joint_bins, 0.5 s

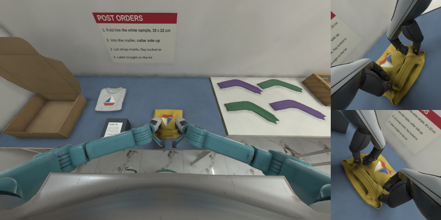R joints 27 31 -69 113 -2 -70 61, 378 -72 22, 5 1 -100, 97 25 5, 5, tips 16 37 124, 21 57 126, 4 57 125. L joints 29 28 -71 111 -2 -71 62, 379 50 23, 5 -2 -100, -96 27 -5, 1, tips 17 -42 123, 21 -60 124, 5 -58 125. Torso joints 375. Base. Camera 117 1 619, 56 1 -83, 1 -100 0

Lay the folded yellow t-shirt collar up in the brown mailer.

131 133 131 144 128 123 124 0 128 128 128 128 127 127 128 128 128 131 133 131 145 128 122 123 0 128 127 127 128 129 128 128 128 128 128 128 128 128
